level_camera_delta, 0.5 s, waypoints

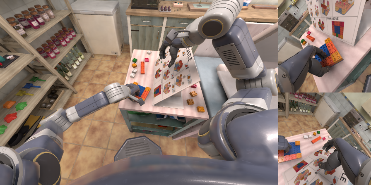R 131 297 374, -1 100 1, -37 -2 93, 48, tips 15 15 124, 23 78 125, 6 79 125, -10 40 66, -21 39 59. L -29 515 295, 1 100 2, -44 2 -90, 25, tips 15 -27 124, 24 -67 125, 7 -67 124, -10 -43 56, -22 -42 51. Base. Camera 1390, 0 84 54, 100 0 0

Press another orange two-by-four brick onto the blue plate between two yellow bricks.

R570461555500524500500t500499500i500500500m500500500r500500500l500500499 L500505499499500501487t500495499i499503499m499502499r500501501l500500500 B500500500
